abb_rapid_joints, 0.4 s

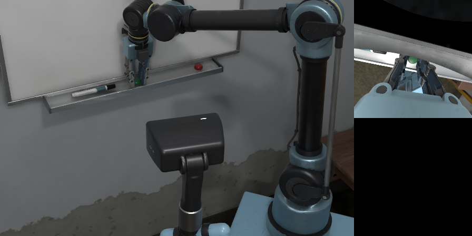R joints -81 6 104 -7 82 35, 384 598 955, 12 11 -99, 71 -70 1, 28. Camera -1130 -63 1970, 77 26 -58, 33 -94 1
MoveAbsJ [-80.7,5.5,104.1,-6.6,82.3,35.5], vmax, fine, tool0;
g_MoveTo 28.2;

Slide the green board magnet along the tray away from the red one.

MoveAbsJ [-80.7,5.6,104.3,-6.6,82.1,35.5], vmax, fine, tool0;
g_MoveTo 44.2;
